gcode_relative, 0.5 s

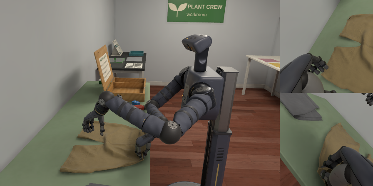R 375 217 832, 6 2 -100, 95 30 7, 0, tips 17 41 123, 22 56 126, 4 52 125, -13 48 122, -28 50 109. L 605 300 1031, -4 3 -100, -82 58 5, 57, tips 15 -11 125, 21 -82 125, 4 -83 125, -13 -83 121, -28 -85 109. Base. Camera 371 1288 1588, 2 -94 -33, -100 -3 2

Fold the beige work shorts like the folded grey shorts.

T1 G91 G1 X-28.3 Y-0.6 Z0.2
T1 M100 (thumb) 0.0 0.9 -0.6
T2 G91 G1 X0.0 Y0.0 Z0.0 A0.0 B0.0 C0.0 S57.2
M100 (base) 27.3 0.0 0.0
